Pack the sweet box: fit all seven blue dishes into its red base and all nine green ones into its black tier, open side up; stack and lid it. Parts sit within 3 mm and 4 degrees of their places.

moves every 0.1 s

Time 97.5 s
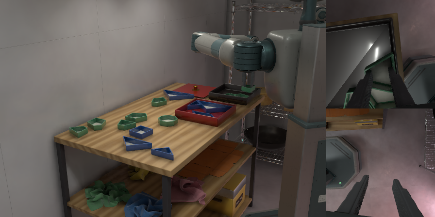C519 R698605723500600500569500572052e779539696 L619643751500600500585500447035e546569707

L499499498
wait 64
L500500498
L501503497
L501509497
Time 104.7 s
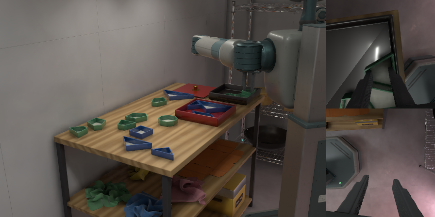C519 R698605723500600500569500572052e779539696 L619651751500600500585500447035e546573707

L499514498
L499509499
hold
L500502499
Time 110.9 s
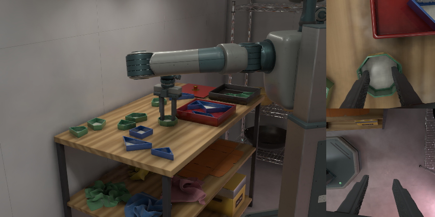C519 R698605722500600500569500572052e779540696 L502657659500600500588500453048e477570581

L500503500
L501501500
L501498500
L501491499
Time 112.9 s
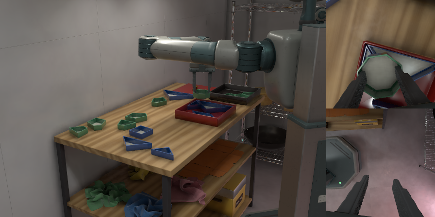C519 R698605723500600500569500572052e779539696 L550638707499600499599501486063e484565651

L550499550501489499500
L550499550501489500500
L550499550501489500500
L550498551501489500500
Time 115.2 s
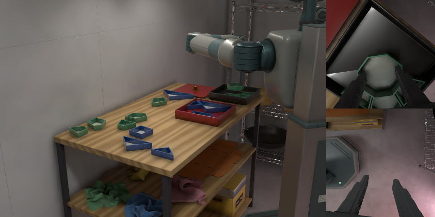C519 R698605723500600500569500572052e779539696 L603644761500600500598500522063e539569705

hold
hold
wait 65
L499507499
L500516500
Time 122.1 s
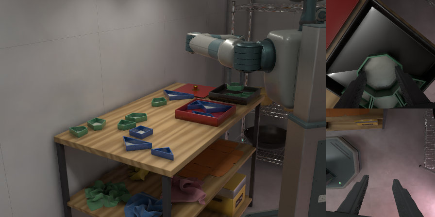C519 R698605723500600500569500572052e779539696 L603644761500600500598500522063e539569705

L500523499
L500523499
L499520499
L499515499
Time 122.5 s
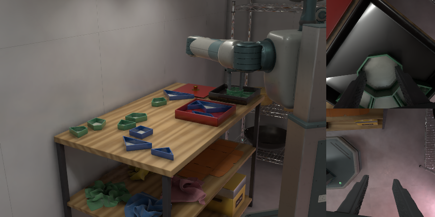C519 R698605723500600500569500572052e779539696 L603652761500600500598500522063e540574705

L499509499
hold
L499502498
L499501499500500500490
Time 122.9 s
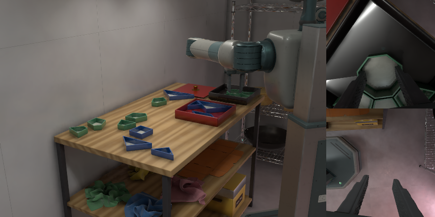C519 R698605723500600500569500572052e779539696 L603654761500600500598500522063e540575705

L499500499500500500490
L500499499500500500496
L500497499
L500493499
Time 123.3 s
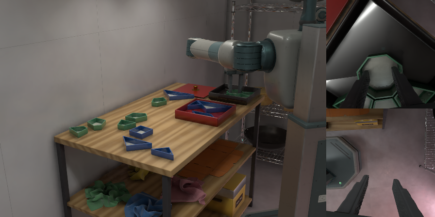C519 R698605723500600500569500572052e779539696 L603655761500600500598500522049e540575705

L499483499
L498472498
L492462493
L483458488
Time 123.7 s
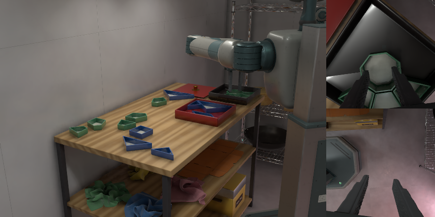C519 R698605723500600500569500572052e779539696 L602647761500600500598500522049e539571704

L468466478
L455477470500500500504
L446489463e447491468
Re500503502 L443495461
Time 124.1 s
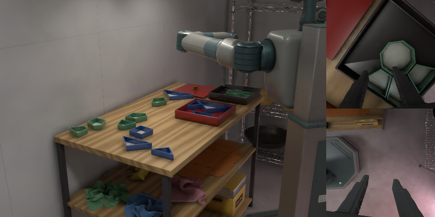C519 R698605723500600500569500572052e779539696 L590638753500600500598500522053e525566697

L442499460
L442501460
L442501460
L441501460e454498452
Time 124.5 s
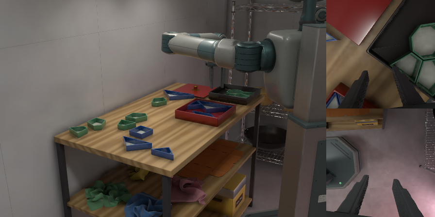C519 R698605723500600500569500572052e779540696 L570638740500600501598500522053e507566683

Re498500502 L441501459
L442501460
L443500460499501500500
L443502460
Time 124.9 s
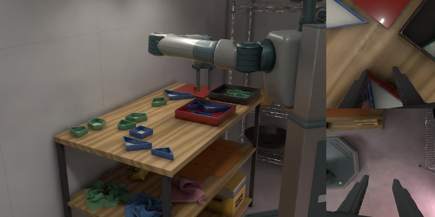C519 R698605722500600500569500572052e779540696 L551639728500600500598500522053e492564666

L442501460
L442501460
L443500460
L443501460
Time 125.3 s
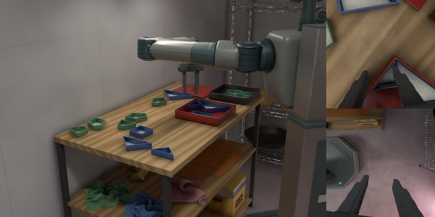C519 R698605722500600500569500572052e779540696 L531639715500600500598500521053e482566646

L443501461
L442501461
L442501460
L442501460
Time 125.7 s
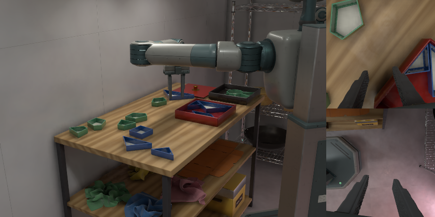C519 R698605722500600500569500572052e779540696 L512640702500600500598500521053e476568626

L443501460
L443500461
L443500461
L443500461
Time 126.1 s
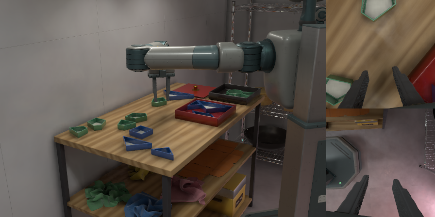C519 R698605722500600500569500572052e779540696 L493640690500600500598500521053e474569607

L445501462
L448501463
L454500467
L460500472
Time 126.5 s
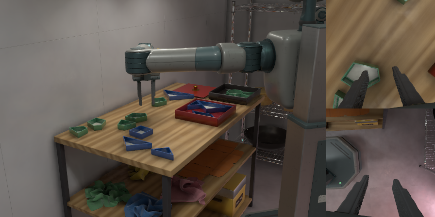C519 R698605722500600500569500572052e779540696 L475641678501600500598499521053e474569593

L468499478
L475500482
L485499489
hold
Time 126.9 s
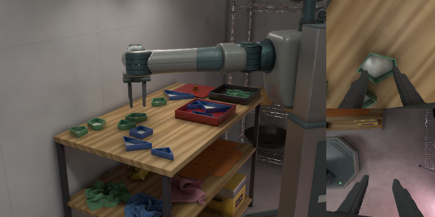C519 R698605722500600500569500572052e779540696 L465641672500600500598500521053e475569588

hold
L500499499
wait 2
L501499499
hold
L502499500
hold
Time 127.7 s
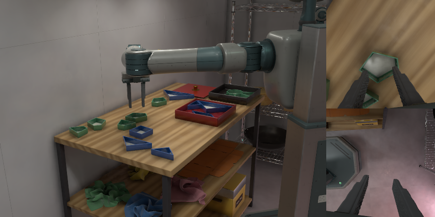C519 R698605722500600500569500572052e779540696 L465641671500600500598500521053e475569587

L502499500
hold
hold
L501512499501501500500
L501525499
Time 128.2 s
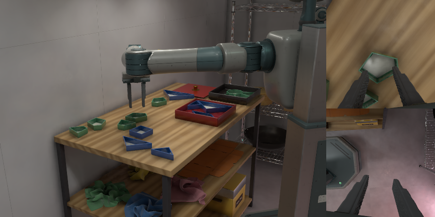C519 R698605722500600500569500572052e779540696 L465642672500600500598500521053e475569587

L501534499
L501534499
L501527499
L501520499
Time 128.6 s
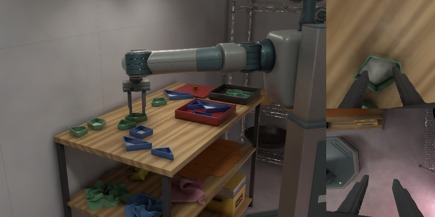C519 R698605722500600500569500572052e779540696 L465654672500600500598500520053e475570588

L501511500
L501507500500500500522
hold
L501502499
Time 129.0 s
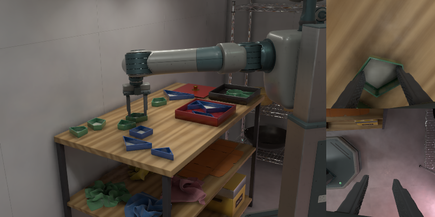C519 R698605722500600500569500572052e779540696 L465657672500600500598500520068e475570589

L501501499
L501498499
L501488499
L502475499
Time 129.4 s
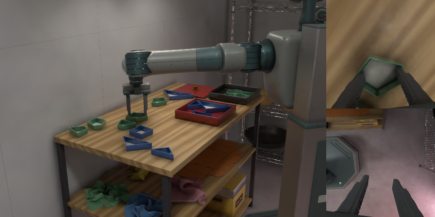C519 R698605723500600500569500572052e779540696 L465655672500600500598500520068e475570589

L505460503
L512452508
L527456519
L541466529500500500500
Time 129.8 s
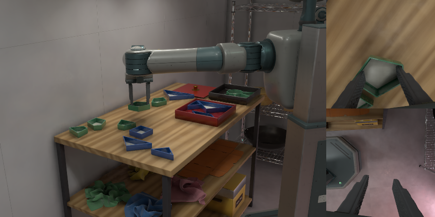C519 R698605722500600500569500572052e779540696 L470641675500600500598500520068e475569589

Re499500501 L551479537e495496538
L555488540e496495545
L557494541e497494550
L558497542e499495554
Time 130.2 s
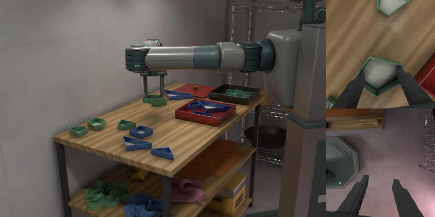C519 R698605723500600500569500572052e779540696 L488638689500600500598500521068e474568603

L558498542e501497556
L558499542e504497559
L558499542e507496561
L558499542
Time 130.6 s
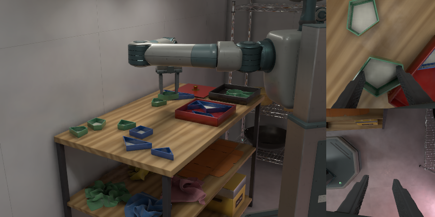C519 R698605722500600500569500572052e779540696 L507638703500600500598500521068e475567621

L558498542
L558499541
L558499542501499500500
L558499542e525497565
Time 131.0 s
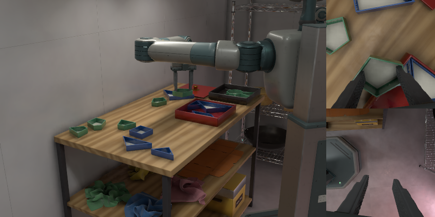C519 R698605722500600500569500572052e779540696 L526638717500600500598500521068e480566642

L558498542e529496565
L558498542e532497563
L558498542e536498562
L558499542
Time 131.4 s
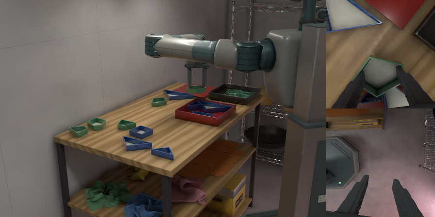C519 R698605722500600500569500572052e779540696 L546638731500600500598500522068e490565663

L557499542
L557500541
L555502540
L553504538
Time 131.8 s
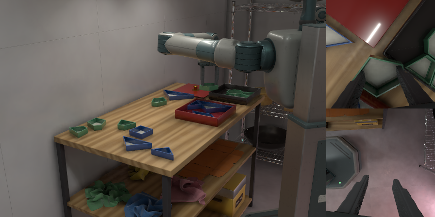C519 R698605723500600500569500572052e779540696 L565638745500600500598500521068e504565681

L547507534
L540509529
L531511522
L522511516
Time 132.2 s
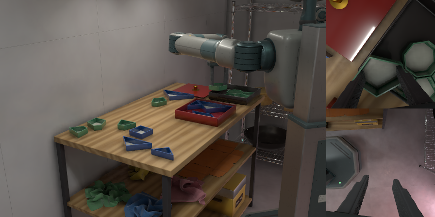C519 R698605723500600500569500572052e779540696 L578641754500600500598500521068e518567693

L513508509
L506504504
hold
hold
L500499499500500500500
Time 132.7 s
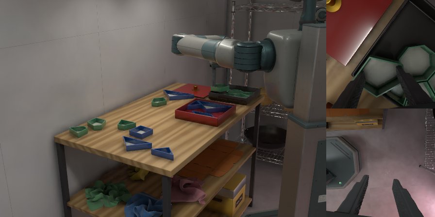C519 R698605723500600500569500572052e779540696 L580643756500600500598500521068e521569695

hold
hold
hold
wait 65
L498501498500500499500
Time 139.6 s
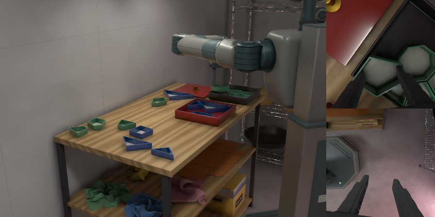C519 R698605723500600500569500572052e779540696 L580643756500600500598500521068e521569695

L497503498e499499500
L496509498e500504500
L497514499e500506500
L498519498e503512502
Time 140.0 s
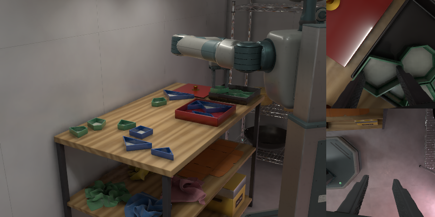C519 R698605723500600500569500572052e779540696 L579647756500600500598500521068e521570695

L499521499
L500517499
L500515499
L500509499
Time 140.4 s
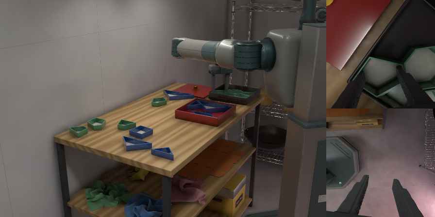C519 R698605723500600500569500572052e779539696 L580653756500600500598500521068e521573695

hold
L499502499
L499501499500500500490
L499500499500500500490
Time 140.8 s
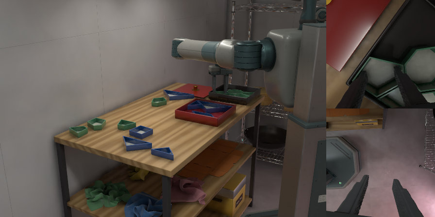C519 R698605722500600500569500572052e779539696 L579654756500600500598500521058e521574695

L499499499500500500495
L500497499
L500493499
L500486498
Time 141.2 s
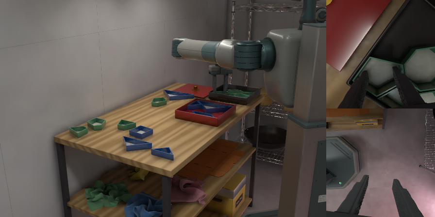C519 R698605723500600500569500572052e779539696 L580654756500600500598500521053e521574695

L499478498
L499470499
L499464499
L500466499
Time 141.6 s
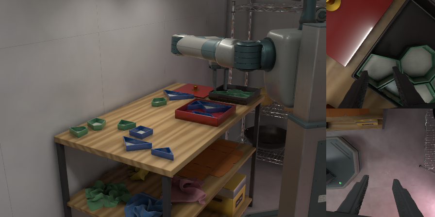C519 R698605723500600500569500572052e779539696 L580645756500600500598500521053e521569695

L499472499
L500482499
hold
hold
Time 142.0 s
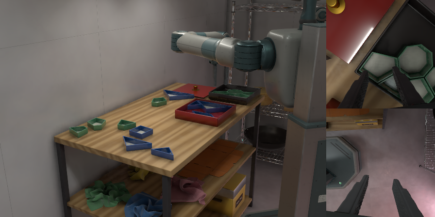C519 R698605723500600500569500572052e779539696 L580638756500600500598500521053e520566695

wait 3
L499499498
L498499498
hold
hold
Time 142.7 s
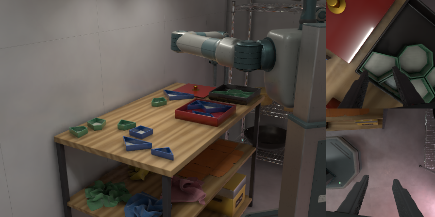C519 R698605723500600500569500572052e779539696 L579638756500600500598500521053e520566694

hold
L490500492500500500468
L480500485
L467500476500499500500
L459500469
